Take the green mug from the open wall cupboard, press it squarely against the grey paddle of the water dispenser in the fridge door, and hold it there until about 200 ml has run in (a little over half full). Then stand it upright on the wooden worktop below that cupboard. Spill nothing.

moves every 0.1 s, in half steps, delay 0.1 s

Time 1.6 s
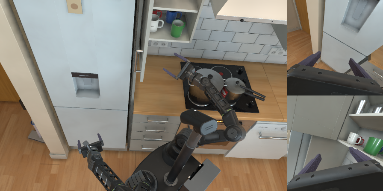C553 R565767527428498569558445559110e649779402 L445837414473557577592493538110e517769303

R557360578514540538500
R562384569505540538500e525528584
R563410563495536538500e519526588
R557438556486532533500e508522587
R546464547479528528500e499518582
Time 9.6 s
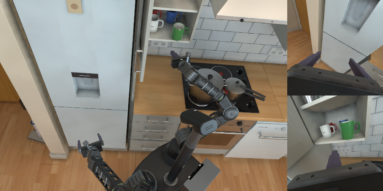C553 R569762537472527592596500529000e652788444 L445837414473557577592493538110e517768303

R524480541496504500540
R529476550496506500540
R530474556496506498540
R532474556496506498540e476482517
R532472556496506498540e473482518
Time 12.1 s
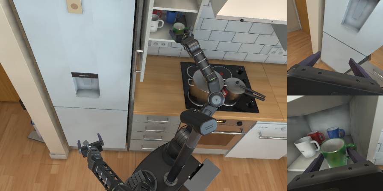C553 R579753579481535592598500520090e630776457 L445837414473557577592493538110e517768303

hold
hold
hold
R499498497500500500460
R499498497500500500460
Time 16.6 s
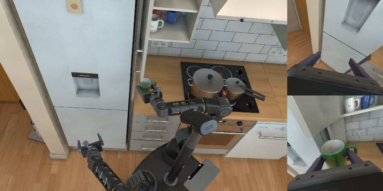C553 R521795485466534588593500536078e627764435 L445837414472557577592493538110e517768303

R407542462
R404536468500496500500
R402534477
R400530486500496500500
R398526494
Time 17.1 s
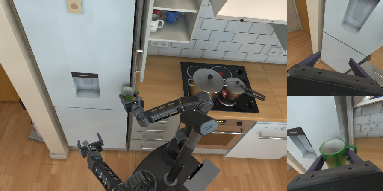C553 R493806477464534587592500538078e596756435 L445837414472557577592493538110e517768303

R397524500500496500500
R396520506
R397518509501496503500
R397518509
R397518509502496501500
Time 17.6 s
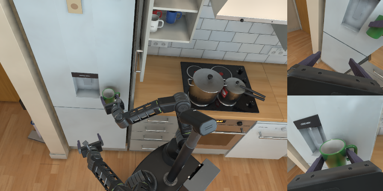C553 R463813478462534586592500540078e567760433 L445837414472557577592493538110e517768303

R397518509500496500500
R399516510500496500500
R413512508502496501500
R432508506
R454502506
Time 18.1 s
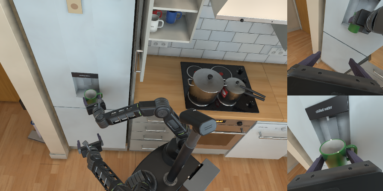C553 R437819479461535585591500542078e545773431 L445837414473557577592493538110e517768303

R475496505
R492492503
hold
R504494502
hold
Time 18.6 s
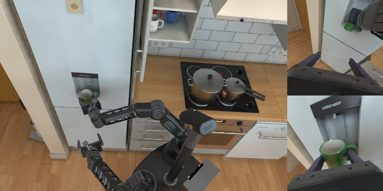C553 R433819480460534585591500542078e542775431 L445837414473557577592493538110e517768303

hold
hold
R506496501
R508494502
hold
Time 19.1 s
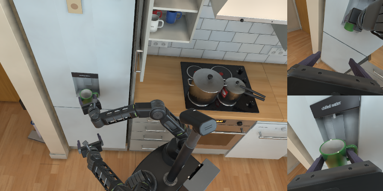C553 R434819480460534585591500542078e543775431 L445837414473557577592493538110e517768303

hold
hold
R498500513
R495502527
R496504538
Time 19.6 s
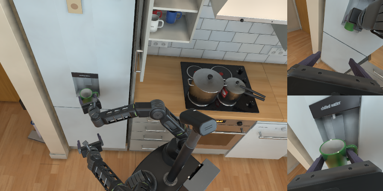C553 R433819483461534585591500542078e542775432 L445837414473557577592493538110e517768303

R496504543500498500500
R498502544
R502498541
R505496530
R504496518
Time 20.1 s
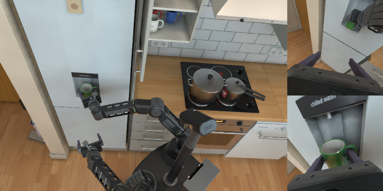C553 R432820494460535585590500543078e542777437 L445837414473557577592493538110e517768303

R504496513
R504496515
R504496515
R504496515
hold
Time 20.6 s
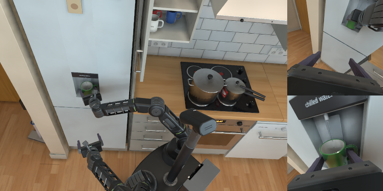C553 R432820497460534585590500543078e542777438 L445837414473557577592493538110e517768303

hold
hold
hold
hold
hold
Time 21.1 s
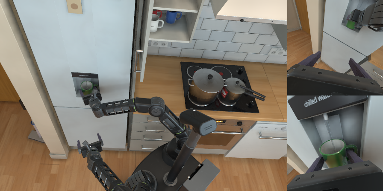C553 R432820498460534585590499543078e542777438 L445837414473557577592493538110e517768303

hold
hold
hold
hold
hold
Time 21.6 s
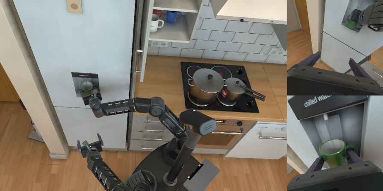C553 R432820498460534585590499543078e542777438 L445837414473557577592493538110e517768303

hold
R504496504
hold
hold
hold
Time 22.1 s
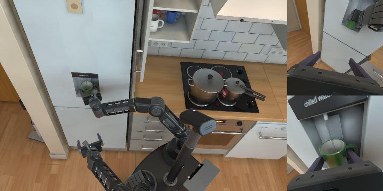C553 R432820498460534585590499543078e542777438 L445837414473557577592493538110e517768303

hold
hold
hold
hold
hold
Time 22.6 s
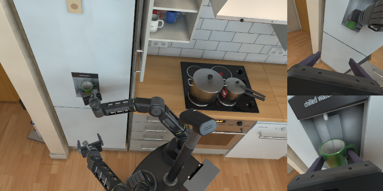C553 R432820498460534585590499543078e542777438 L445837414473557577592493538110e517768303

hold
hold
hold
hold
hold
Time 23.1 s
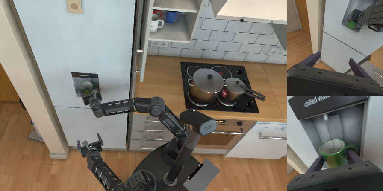C553 R432820498460534585590499543078e542777438 L445837414473557577592493538110e517768303

hold
hold
hold
hold
hold
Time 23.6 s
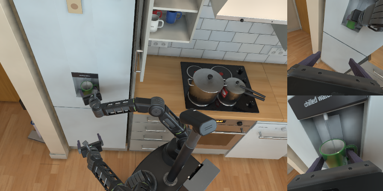C553 R432820498460534585590499543078e542777438 L445837414473557577592493538110e517768303

hold
hold
hold
hold
hold
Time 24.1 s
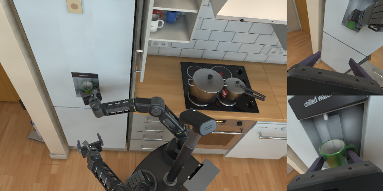C553 R432820498460534585590499543078e542777438 L445837414473557577592493538110e517768303

hold
hold
hold
hold
hold
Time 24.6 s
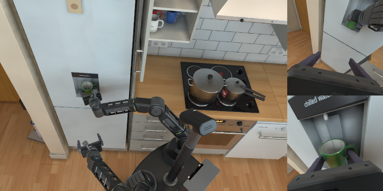C553 R432820498460534585590499543078e542777438 L445837414473557577592493538110e517768303

hold
hold
hold
hold
hold
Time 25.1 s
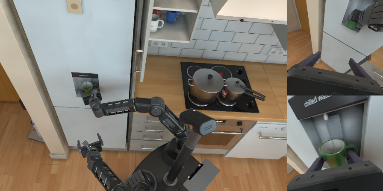C553 R432820498460534585590499543078e542777438 L445837414473557577592493538110e517768303

hold
hold
hold
hold
hold
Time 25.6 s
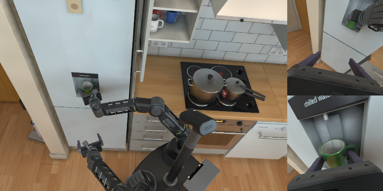C553 R432820498460534585590499543078e542777438 L445837414473557577592493538110e517768303

hold
hold
hold
hold
hold
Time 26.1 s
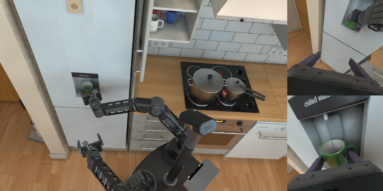C553 R432820498460534585590499543078e542777438 L445837414473557577592493538110e517768303

hold
hold
hold
hold
hold
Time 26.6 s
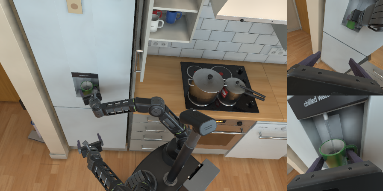C553 R432821498460534585590499543078e542777438 L445837414473557577592493538110e517768303

hold
hold
hold
hold
hold
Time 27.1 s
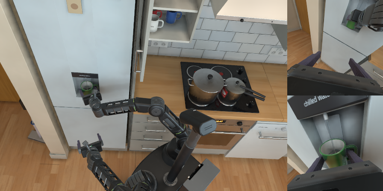C553 R432821498460534585590499543078e542777438 L445837414473557577592493538110e517768303

hold
hold
hold
hold
hold
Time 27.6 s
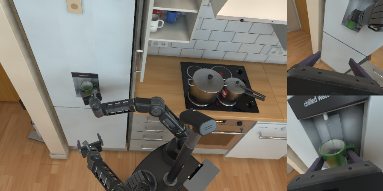C553 R432821498460534585590499543078e542777438 L445837414473557577592493538110e517768303

hold
hold
hold
hold
hold
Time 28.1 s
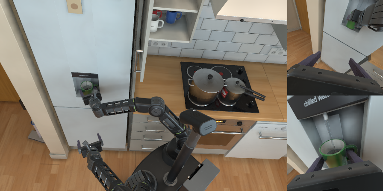C553 R432821498460534585590499543078e542777438 L445837414473557577592493538110e517768303

hold
hold
hold
hold
hold
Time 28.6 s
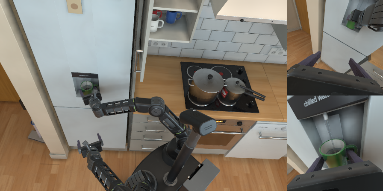C553 R432821498460534585590499543078e542777438 L445837414473557577592493538110e517768303

hold
hold
R504494502
R504494491
R505492476
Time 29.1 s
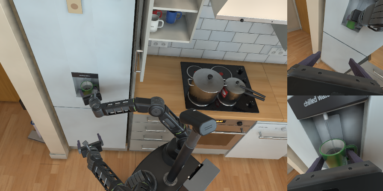C553 R432821497460534585590499543078e542777438 L445837414473557577592493538110e517768303

R508488453497500501500e501490476
R511486434496500500500
R529482429
R555476440498500499500
R580470462
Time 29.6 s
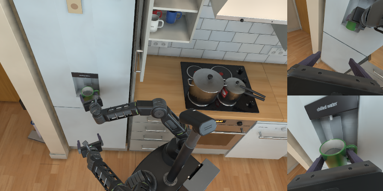C553 R438817481460537584590500544078e548771432 L445837414473557577592493538110e517769303

R598466480
R604466489
R604466489
R604466489
R604466489
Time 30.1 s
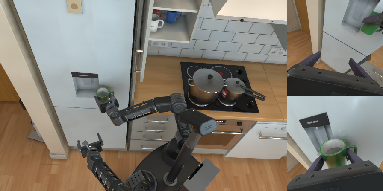C553 R465809477459537584590500544078e573759434 L445837414473557577592493538110e517769303

R605466488
R604466489
R604468494
R606472504
R604476516
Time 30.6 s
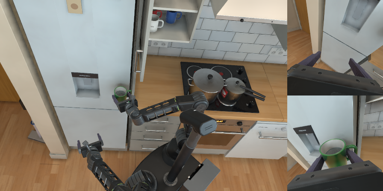C553 R494801475459537584590500544078e602756435 L445837414473557577592493538110e517769303

R602482529
R597490542500506500500
R593496556500510500500
R581502570501510498500
R573508577501510498500
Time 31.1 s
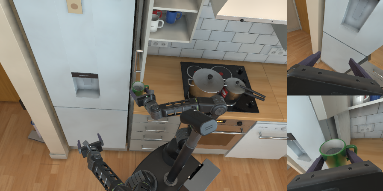C553 R519799489464537585592500539078e627764434 L445837414473557577592493538110e517769303

R566514582500510500500e542522496
R560518586500510500500e533518496
R553522587502508501500e521512493
R551528586502508501500
R547538584500510500500
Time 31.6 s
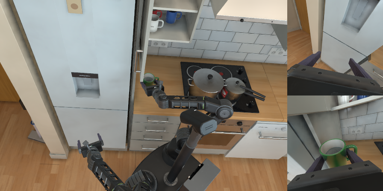C553 R535806513471537588595500531078e636768432 L445837414473557577592493538110e517768303

R544544582500510500500
R539552578500514500500
R535562573500516500500
R528570570503516499500
R525576566503518499500
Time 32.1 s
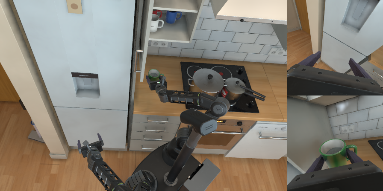C553 R545823535483537591598500518078e624762435 L445837414472557577592493538110e517768303

R520578559500518500500
R516582557500516500500
R514584556500516500500
R513584554500516500500
R512576547500514500500
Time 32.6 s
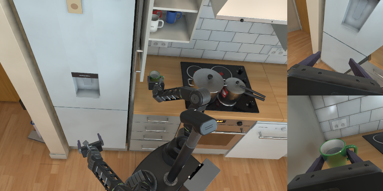C553 R550846552498537593600500502078e595760448 L445837414472557577592493538110e517768303

R511566537500512500500
R508556520
R504546506e451520522
R500532500e463516515
R499522497e479514512
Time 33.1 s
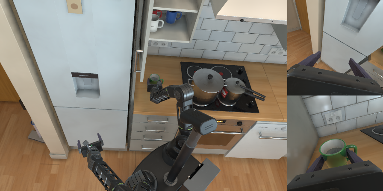C553 R552861558503537593600500497078e579766457 L445837414473557577592493538110e517768303

R501516498
R501510498
hold
R502500496
hold
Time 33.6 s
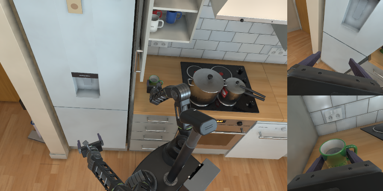C553 R551864558503537593600500497078e577768458 L445837414473557577592493538110e517768303

hold
R502502496500502500512
hold
hold
hold
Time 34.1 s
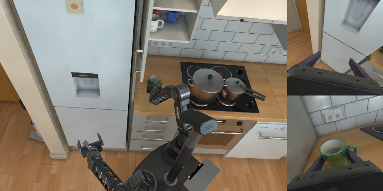C553 R552864558503537593600500496078e576768458 L445837414473557577592493538110e517768303

hold
hold
R502496492
R502494479
R501490467
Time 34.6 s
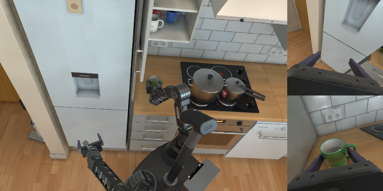C553 R552864555503537593600500496090e577767457 L445837414473557577592493538110e517768303

R501488462
R503478459
R502460456
R500442451
R500428442
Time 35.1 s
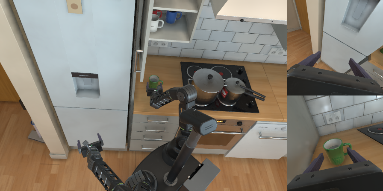C553 R552857545503537593600500497090e584763452 L445837414473557577592493538110e517768303

R499426439
R501430445
R501444458
R501462471
R499478484500500500500
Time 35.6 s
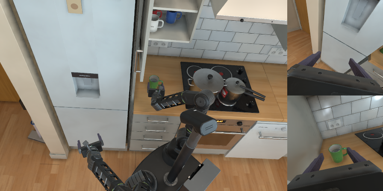C553 R551839530503537593600500497090e608759441 L445837414473557577592493538110e517768303

R501490494
hold
hold
hold
hold
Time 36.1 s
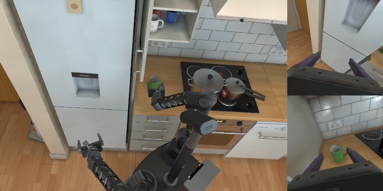C553 R551838529503537593600500497090e609759441 L445837414473557577592493538110e517768303

R498500499
hold
R498500499
hold
hold
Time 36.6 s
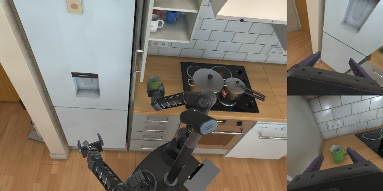C553 R551838529503537593600500497090e609759441 L445837414473557577592493538110e517768303

hold
hold
hold
hold
hold
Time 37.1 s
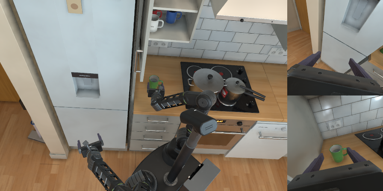C553 R551838529503537593600500497090e609759441 L445837414473557577592493538110e517768303

hold
hold
hold
hold
hold
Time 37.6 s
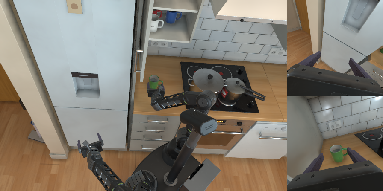C553 R551838529503537593600500497090e609759441 L445837414473557577592493538110e517768303

hold
hold
hold
hold
hold
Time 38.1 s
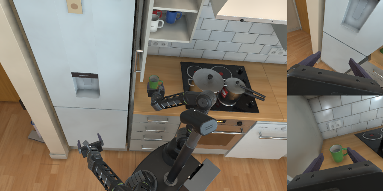C553 R551838529503537593600500497090e609759441 L445837414473557577592493538110e517768303

done
